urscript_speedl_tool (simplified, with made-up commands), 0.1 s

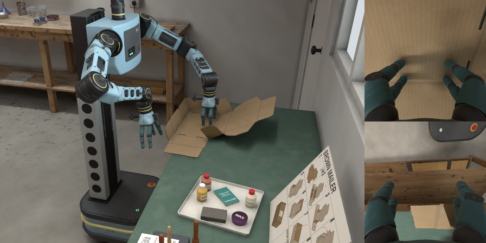R -131 826 1429, 18 98 -9, 30 3 95, 112, tips 19 -66 131, 19 66 131, -19 66 131, -19 -66 131. L 145 841 1658, 3 100 -1, 29 0 96, 75, tips 18 45 131, 19 -46 131, -19 -45 131, -19 45 131. Base. Camera 1619, 0 46 89, 100 -1 0

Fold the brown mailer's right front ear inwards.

right: speedl(in_tool([0.000, 0.000, 0.000, 0.00, 0.00, 0.00]), a=5)
right: rq_move(0)
right: set_thumb([0.000, 0.000, 0.000])
right: set_index([0.000, 0.000, 0.000])
right: set_middle([0.000, 0.000, 0.000])
right: set_ring([0.000, 0.000, 0.000])
left: speedl(in_tool([0.000, 0.000, 0.000, 0.00, 0.00, 0.00]), a=5)
left: rq_move(119)
left: set_thumb([0.000, 0.000, 0.000])
left: set_index([0.000, 0.000, 0.000])
left: set_middle([0.000, 0.000, 0.000])
left: set_ring([0.000, 0.000, 0.000])
set_base([0.000, 0.000, 0.00])
